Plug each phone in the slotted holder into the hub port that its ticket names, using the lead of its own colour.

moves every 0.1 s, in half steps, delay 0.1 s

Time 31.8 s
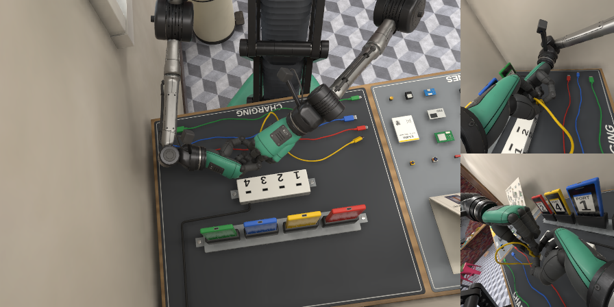C569 R495726334573532560561511421005t517532607i519560607m507545564r490543556l478542551e449683402 L495720332465592515573517566000t515463624i517444626m506456569r490460561l479460555e583691404

hold
Rt500502499i500497499 Lt502487495i502515494m500500497r500499497l500500498
Rt500501500i500499500 Lt502488496i502514495m500500497l500499498
Rt500499500i500501500 Lt501488496
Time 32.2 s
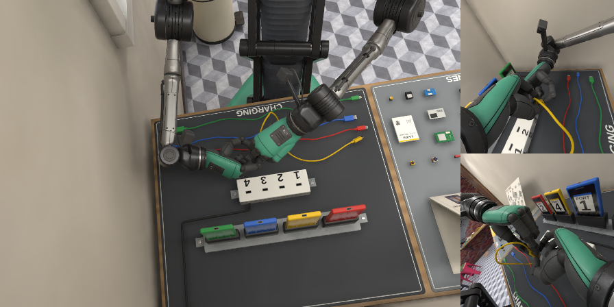C569 R495726334573532560560511421005t517532607i518560607m507545564r490543556l478542551e449683402 L495720332465592515573517566000t515463624i517445626m506456566r490459558l479460552e583691404

Rt500498500i500502500 Lt501489496i501513495m500499498r499499499
Rt500497500i500503499 Li501512495l500499499
Rt500497501i500503500 Lt502489497r499499499
Rt499495500i499506500m500499503r500499502l500499502 Li502511496r500498499
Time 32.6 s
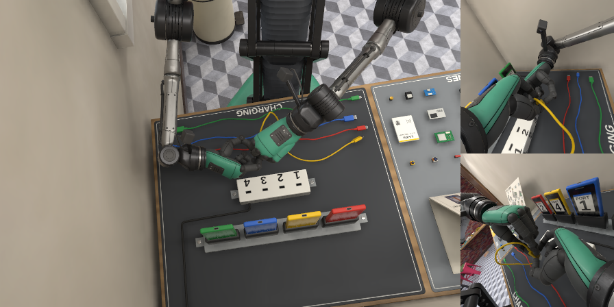C569 R495726334573532560560511421009t517530607i518562607m507545564r490543556l478542551e449683402 L494720332465592515573517566000t515463624i516445626m506455563r490458556l478459551e583691404

Rt500496500m500499506r501497504
Rt500497499i499504500m500498507r500498506l501498505
Rm500499507r500499504l500499503
R498498498
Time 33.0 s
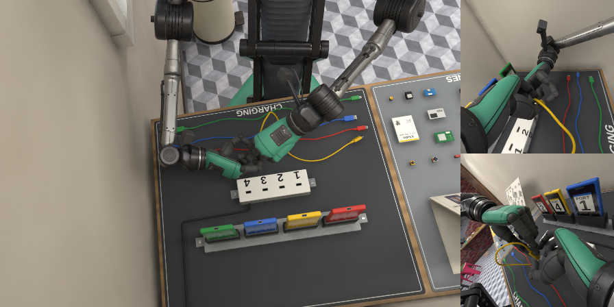C569 R495726334573532560561511421015t517525607i517568607m507543570r490540561l478540555e449683402 L494720332465592515573517566000t515463625i516444626m506455563r490457556l478458551e583691404

R493496495r500500502l501498503
R487494489m500500501r500500502l501499503
R480492482m500500501r500500502l501499503
R472488476496502502500r500500502 L500500498500498500500
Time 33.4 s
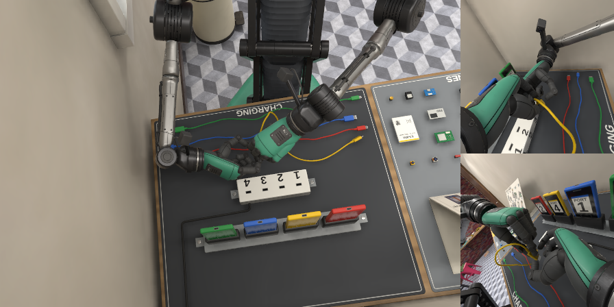C569 R493726333573532560561511421016t517525607i517568607m507543573r490540564l479539558e448682401 L495720332465592515573517566000t515463625i516444626m506455563r490457556l478458551e583691404

R467488471492504505500r500500502l500500501 L500500496500494500500
R467492471487508507500 L497504494502488498500
R469494471479512510500 L495506490502480496500e500500500
R471498472473516513500 L495510486504474496500e506498495
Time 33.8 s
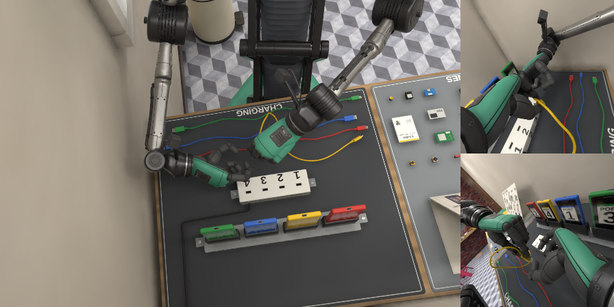C569 R487724327574539555557507418016t517525607i517568607m507543574r490540566l478539559e446679397 L494721331465593514569516570000t515463625i516444626m506455563r490457556l478458551e582691405

R476500474471518513500 L496510482503468494500e501500494
R478504476471520515500 L496512480503462494500e492500497
R476504474471520515500 L494512478503460492500e486500495
R476502474469520515500 L494514480505462491500e481500494
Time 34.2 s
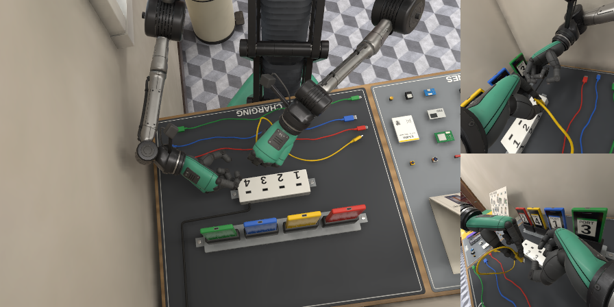C569 R481725321575556536546496411016t517525607i517568607m507543574r490540566l478539559e443683404 L493723327466594508551511585000t515463625i516444626m506455563r490457556l478458551e582691404

R478504476469518515500 L494514480505462491500e477500492
R478502474469520513500 L494514478505462493500e475498490
R478502474469520513500 L492512479503462494500e472496484
R478504474469520515500 L494514478503462492500e470494483
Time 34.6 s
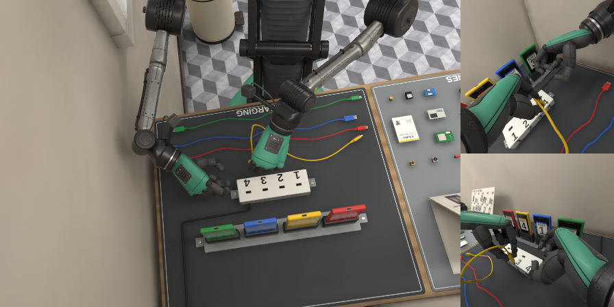C569 R476726314571569512534480408016t517525607i517568607m507543574r490540566l478539559e442686410 L492726323470595503527506596000t515463625i516444626m506455563r490457556l478458551e578691402

R478504474469518515500 L492514479505462491500e468492477
R480504474469518515500 L492514475505462493500e467488471
R480506474471520515500 L491520471503464494500e465484467
R480506476471520513500 L491522469503466494500e461480467
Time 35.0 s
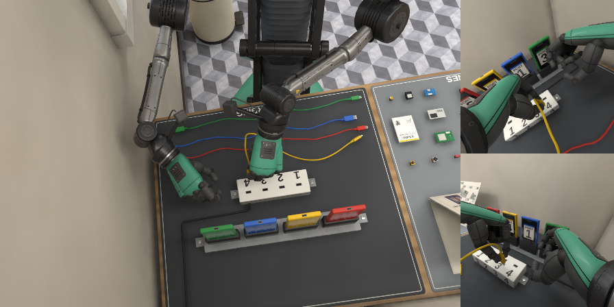C569 R471728308563577488525464410016t517525607i517568607m507543574r490540566l478539559e444688415 L491730318475597498501502600000t515463625i516444626m506455563r490457556l478458551e571689398

R480504478473518513500 L489522469503472494500e457478470
R484506483479514510500e501506514 L491520471503478494500e463480471
R489502487485510507500e491502509 L492514479502484496500e476482474
R493502495490506505500e491500507 L497508486500490498500e488488481
